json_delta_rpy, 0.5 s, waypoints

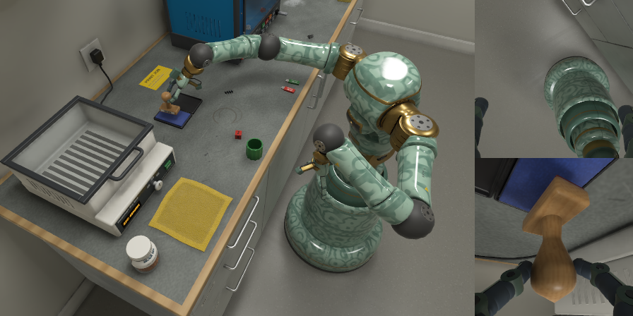R 659 -232 944, 67 -4 -74, 7 100 0, 24, tips 0 -19 96, 0 17 96. L 363 187 917, 0 0 -100, 0 -100 0, 83, tips 0 50 96, 0 -49 97. Camera 699 570 1629, -19 -58 -79, -95 32 -1

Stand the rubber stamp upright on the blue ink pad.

{"right": {"position": {"x": -0.2, "y": 1.4, "z": -8.8}, "grip": 0.11, "thumb": {"thumb_x": 0.0, "thumb_y": 8.8, "thumb_z": -2.7}, "index": {"index_x": 0.0, "index_y": -13.3, "index_z": -4.3}}, "left": {"rotation": {"roll": 0.0, "pitch": -0.1, "yaw": 0.0}}}
